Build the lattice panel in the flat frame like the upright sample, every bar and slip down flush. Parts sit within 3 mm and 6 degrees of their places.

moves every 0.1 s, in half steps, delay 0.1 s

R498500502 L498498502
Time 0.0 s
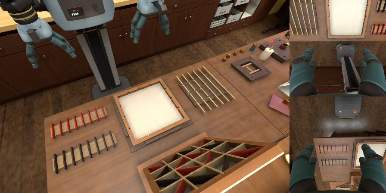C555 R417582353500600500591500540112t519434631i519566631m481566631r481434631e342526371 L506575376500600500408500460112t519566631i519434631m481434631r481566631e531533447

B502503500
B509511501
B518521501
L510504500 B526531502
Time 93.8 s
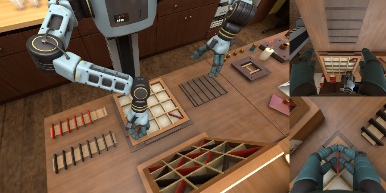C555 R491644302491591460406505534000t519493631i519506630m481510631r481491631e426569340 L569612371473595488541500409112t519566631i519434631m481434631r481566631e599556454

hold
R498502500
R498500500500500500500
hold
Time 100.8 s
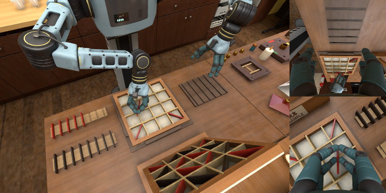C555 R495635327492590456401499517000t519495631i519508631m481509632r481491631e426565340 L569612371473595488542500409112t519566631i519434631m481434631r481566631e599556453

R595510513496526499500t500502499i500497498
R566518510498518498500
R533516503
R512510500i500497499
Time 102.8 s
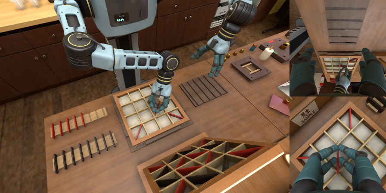C555 R514638329484589457406500534000t519495630i519508631m481509632r481491631e449570345 L569612371473595488541500409112t519566631i519434631m481434631r481566631e599556454

R498512500
R498512502
R499508504
R499504508502500500500
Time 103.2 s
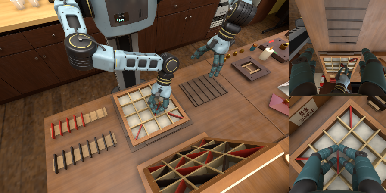C555 R514640329484589457406500535000t519495630i519508631m481509632r481491631e449571345 L569612371473595488541500409112t519566631i519434631m481434631r481566631e599556454

R499506506504500499500
R498508502
R498512498506500497500
R496512499506500497500
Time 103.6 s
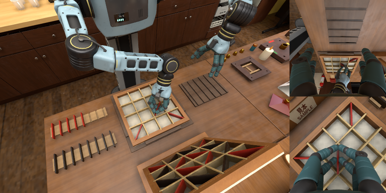C555 R514642330484590458406500535000t519495630i519508631m481509632r481491631e449572345 L569612371473595488541500409112t519566631i519434631m481434631r481566631e599556454

R496514499508500497500
R496514499508500497500
R498514498508500497500
R498510498
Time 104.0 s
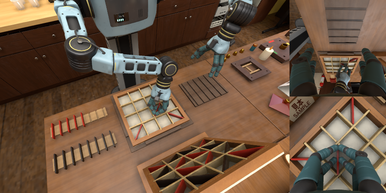C555 R514644329486592462406500535000t519495630i519508631m481509632r481491631e448573345 L569612371473595488541500409112t519566631i519434631m481434631r481566631e599556454

hold
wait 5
Ri500497498
R496496501t500498500i500500499m500497498r500502498
R496484501t500492500i500505500m500503499r500497499
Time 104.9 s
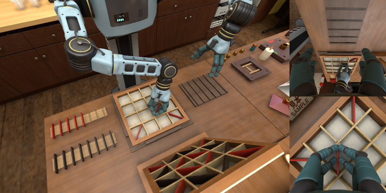C555 R514645329486592464406500535000t519495630i519508631m481509632r481491631e448574345 L569612371473595488541500409112t519566631i519434631m481434631r481566631e599556454

R494470501t500490501i500508501m500506500r500494500
R478458500500494500500t500491501m500506500r500494500
R453454497500488500500
R418464491500480500500t500499500i500502500r500498500
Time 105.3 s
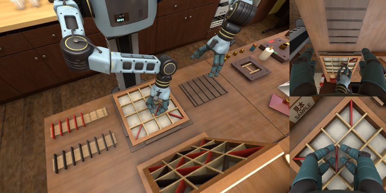C555 R513642329487592464406500535012t519486631i519514631m481514631r481486631e446572344 L569612371473595488541500409112t519566631i519434631m481434631r481566631e599556454

R389480487500472500500
R370492484502468500500
R362498485502466502500
R362500485500466502500
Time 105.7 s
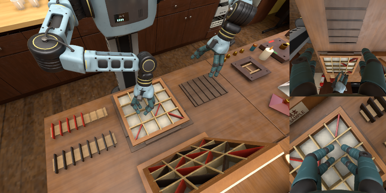C555 R497637327493592462402501521015t519484631i519516631m481516631r481485631e427568340 L569612371473595488541500409112t519566631i519434631m481434631r481566631e599556454

R362500485500466502500e346480526
R362502485500466502500
R364500485500466500500
R364500485500466500500
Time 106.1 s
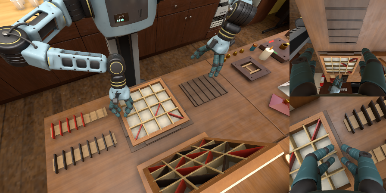C555 R471637324501592461400500498015t519484631i519516631m481516631r481485631e401565343 L569612371473595488541500409112t519566631i519434631m481434631r481566631e599556454

R364500485500466500500
R364500485500468502500
R364500485500468502500
R366502485500466502500
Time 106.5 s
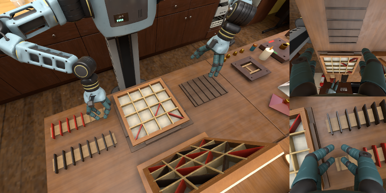C555 R448637321509592462403501478015t519484631i519516631m481516631r481485631e375565359 L569612371473595488541500409112t519566631i519434631m481434631r481566631e599557454

R372508484498468500500
R399520488498474500500
R430530493498482500500
R465526497
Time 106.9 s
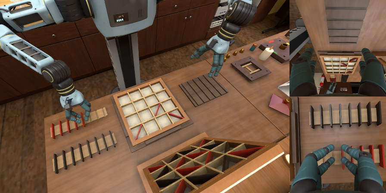C555 R430638319516592464407501462015t519484631i519516631m481516631r481485631e361566380 L569612371473595488541500409112t519566631i519434631m481434631r481566631e599557453

hold
R496504501500500502500
hold
hold
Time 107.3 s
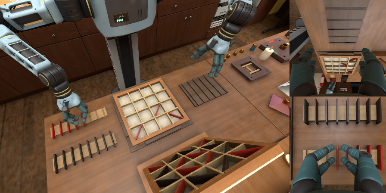C555 R426642318517592465409500458015t519484631i519516631m481516631r481485631e360566383 L569612371473595488541500409112t519566631i519434631m481434631r481566631e599556453

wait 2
R502498502
R503498504
R503498504
hold
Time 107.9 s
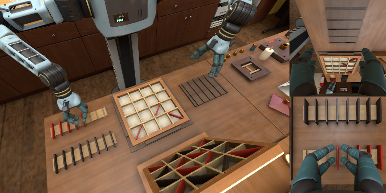C555 R426642318516592465409500459015t519484631i519516631m481516631r481485631e360566383 L569612371473595488541500409112t519566631i519434631m481434631r481566631e599556453

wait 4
R500512502
R500526502
R500530502
R500524502
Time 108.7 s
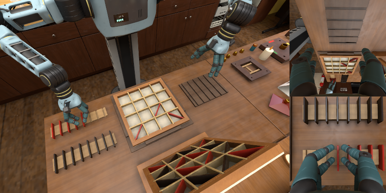C555 R426644318516592465409500459015t519484631i519516631m481516631r481485631e360566382 L569612371473595488541500409112t519566631i519434631m481434631r481566631e599556453

R498514502
hold
hold
hold
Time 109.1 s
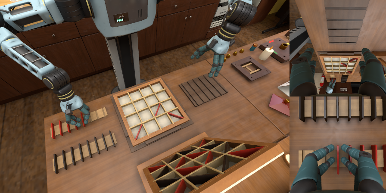C555 R426647318516592465409500459015t519484631i519516631m481516631r481485631e361566381 L569612371473595488541500409112t519566631i519434631m481434631r481566631e599556453

Rt500505500i500495500m500495500r500505500
hold
Rt500505500i500495500m500495500
Rt500505500i500495500m500495500r500505500
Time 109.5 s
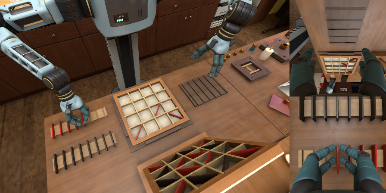C555 R426647318516592465409500459008t519489631i519512631m481512631r481488631e361566381 L569612371473595488541500409112t519566631i519434631m481434631r481566631e599556453

Rt500505500i500495500m500495500r500505500
Rt500505500i500495500m500495500r500505500
R500490502t500504500i500495500m500499500r500499500
R500474502t500506497i500490496m500488495r500511495
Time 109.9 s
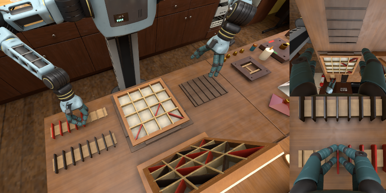C555 R426647319516592465409500459000t519494631i519508631m481510632r481491632e361566381 L569612371473595488541500409112t519566631i519434631m481434631r481566631e599556453

R508454501500498500500t500509495i500486492m500484492r500516492
R521438503500494500500t500502498i500497497m500494497r500506497
R550440506498486498500t500501499r500505498
R586456509498474498500
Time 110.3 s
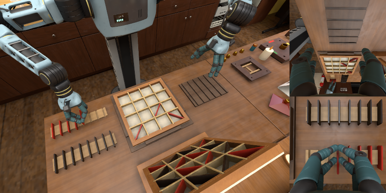C555 R428639319517592465410500457000t519494630i519507631m481509631r481491631e360566382 L569612371473595488541500409112t519566631i519434631m481434631r481566631e599556453

R617478512498466498500t500501499
R631492511498462498500i500497499e556494404
R636498513497460496500e565490403
R636498513495460497500e576488405
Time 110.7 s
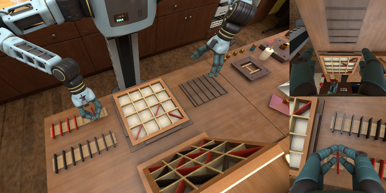C555 R447635320524592468420500440000t519494630i519507630m481509631r481491631e365566371 L569612371473595488542500409112t519566631i519434631m481434631r481566631e599556453

R636498513495460495500i500496499e583490412
R636498513497460494500e590490417
R636498513497460494500
R636498513497460494500
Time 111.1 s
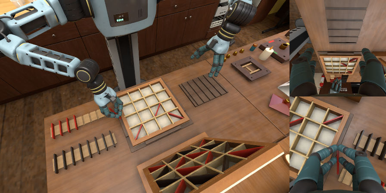C555 R471635322533590473436500423000t519494630i519507630m481509631r481491631e379564356 L569612371473595488542500409112t519566631i519434631m481434631r481566631e599556453

R636498513497460494500
R636500513497460494500
R621506511497464496500
R593516510499472496500e583504473
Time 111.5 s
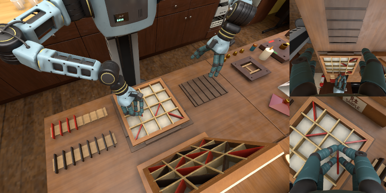C555 R494635324540589480456500410000t519493630i519507631m481509631r481491631e397563345 L569612371473595488542500409112t519566631i519434631m481434631r481566631e599556453

R558518505499484496500e554504485
R527512502499492496500e527504494
hold
hold
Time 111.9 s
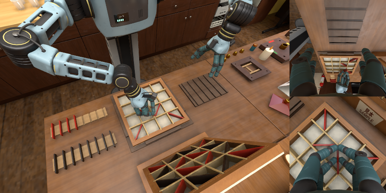C555 R505638325543589484465500406000t519493630i519507631m481509631r481491631e408564341 L569612371473595488541500409112t519566631i519434631m481434631r481566631e599556454

hold
hold
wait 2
R496498501
hold
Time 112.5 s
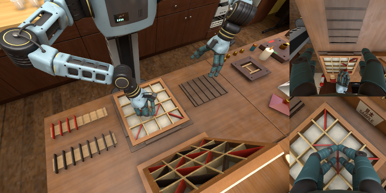C555 R505638325543589484465500406000t519493630i519507631m481509631r481491631e408564341 L569612371473595488541500409112t519566631i519434631m481434631r481566631e599556454

hold
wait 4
R496502503
R496506503498500502500
R496510503
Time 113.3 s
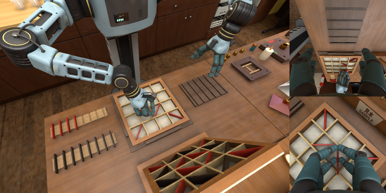C555 R504638325543589484465500406000t519493630i519507631m481509631r481491631e408564341 L569612371473595488541500409112t519566631i519434631m481434631r481566631e599556454

R496512503
R496512501
R494508503
R492506503
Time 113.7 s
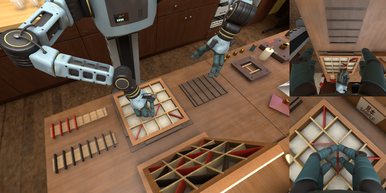C555 R504640325542589484465499406000t519493630i519507631m481509631r481491631e409565341 L569612371473595488541500409112t519566631i519434631m481434631r481566631e599556454

R494506503500500502500
R496510503501500504500
R500512502503500506500
R500514502503500508500
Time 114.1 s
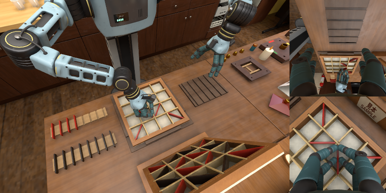C555 R503641325542589484465499406000t519493630i519507631m481509631r481491631e409566341 L569612371473595488541500409112t519566631i519434631m481434631r481566631e599556454

R500514500503500508500
R500512500501500506500
R500512500501500506500
R500510500501500506500
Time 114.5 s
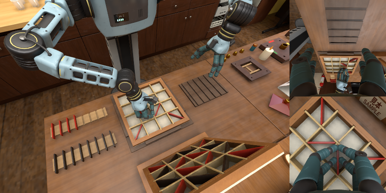C555 R504644325537592485465499406000t519493630i519507631m481509631r481491631e411566341 L569612371473595488541500409112t519566631i519434631m481434631r481566631e599556454

hold
hold
Rm500495498
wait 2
Ri500498499m500496498r500504498
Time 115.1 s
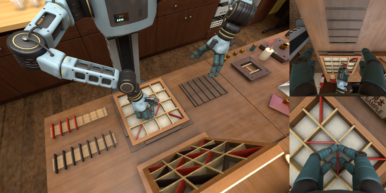C555 R504645325535593486465499406000t519493630i519507631m481509631r481491631e413566340 L569612371473595488541500409112t519566631i519434631m481434631r481566631e599556453

R498496502t500497500i500502500m500500499r500500499
R498486502t500493501i500507501m500505500r500495500
R496470501500502500500t500492501i500508501m500506500r500494500
R480458499500506498500i500507500m500506500r500494500
R457454497500512500500t500497500i500504500m500503500r500497500
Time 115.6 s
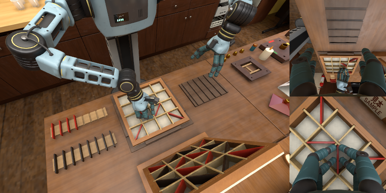C555 R504643325535592486465499406008t519488631i519512631m481513631r481487631e413566340 L569612371473595488541500409112t519566631i519434631m481434631r481566631e599556454

R422466492500520500500
R395478488500526500500
R374492488502532500500
R371498488500534500500
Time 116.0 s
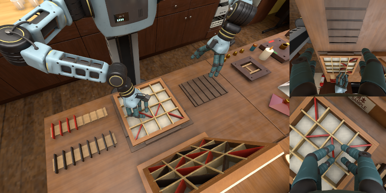C555 R493637323534592482456499410014t519485631i519515631m481516631r481485631e402563343 L569612371473595488541500409112t519566631i519434631m481434631r481566631e599556454

R369500489500534500500
R369502489500534500500
R368500487500534500500
R368502487500536502500
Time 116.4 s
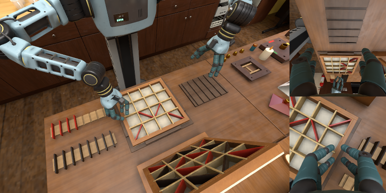C555 R474637321531592476441499419014t519485631i519515631m481516631r481485631e383564353 L569612371473595488541500409112t519566631i519434631m481434631r481566631e599556454

R370500486502536502500
R370500486500534502500
R370500486500534500500
R368502487500534500500
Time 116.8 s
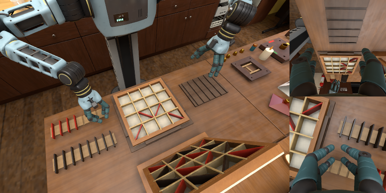C555 R449637318525592470424500435014t519485631i519515631m481516631r481485631e368565367 L569612371473595488541500409112t519566631i519434631m481434631r481566631e599556453

R371504488500534500500e456510590
R377510489500532502500e464514581
R403522491500526502500e478512554
R436530494500518502500
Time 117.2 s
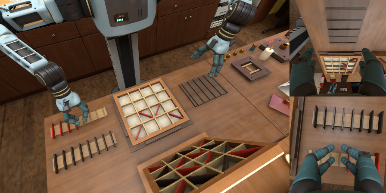C555 R426638316520592466413500451014t519485631i519515631m481516631r481485631e360566383 L569612371473595488541500409112t519566631i519434631m481434631r481566631e599556453

R469526497
hold
R496504503
hold
